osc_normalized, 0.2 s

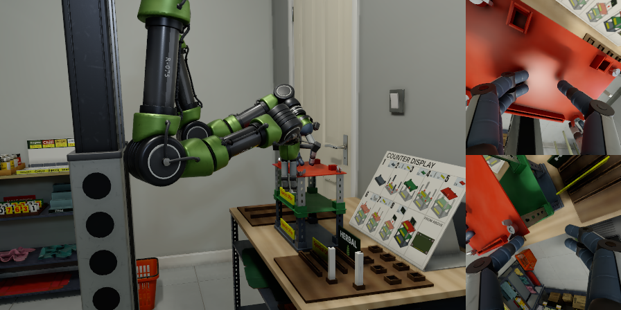R 401 26 237, 19 39 -90, -40 -81 -43, 61, tips 0 -38 145, 12 40 146, -12 40 147. L 499 177 259, 6 -14 -99, 34 -93 16, 43, tips 0 30 145, 12 -30 146, -12 -30 146. Base. Camera 23 -1069 474, 18 97 -14, 98 -19 -3

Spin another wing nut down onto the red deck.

[0.095, 0.046, 0.000, 0.000, 0.000, 0.000, -0.01, 0.000, 0.000, 0.000, 0.000, 0.000, 0.000, 0.000, 0.000, 0.000, 0.000, 0.000, 0.000, 0.000, 0.000, 0.000, 0.17, 0.000, 0.000, 0.000, 0.000, 0.000, 0.000, 0.000, 0.006, 0.004, 0.000, 0.000, 0.000]
